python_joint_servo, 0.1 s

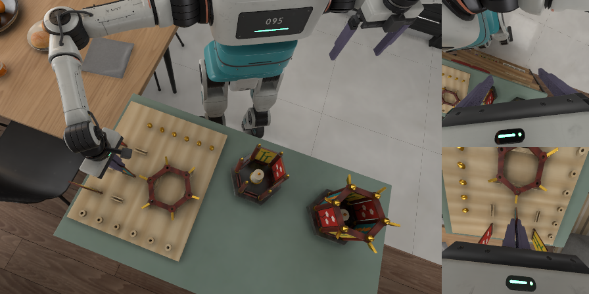R joints 109 80 -113 91 -87 86 -50, 417 -510 953, 0 0 -100, 87 -49 0, 4. L joints 125 61 -73 129 136 -112 81, 242 236 1183, 0 0 -100, 0 100 0, 128. Torso joints 390. Base. Camera 674 -260 1772, -32 10 -94, 16 99 5
right.servo_j([1.906, 1.402, -1.965, 1.594, -1.518, 1.506, -0.878])
right.gripper.move(0.004)
left.servo_j([2.183, 1.064, -1.281, 2.258, 2.379, -1.956, 1.408])
left.gripper.move(0.128)
torso.move(0.390)
base.move(0.000, 0.000, 0.000)

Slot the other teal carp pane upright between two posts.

right.servo_j([2.020, 1.395, -2.015, 1.604, -1.496, 1.568, -0.906])
right.gripper.move(0.000)
left.servo_j([2.183, 1.065, -1.281, 2.259, 2.378, -1.956, 1.407])
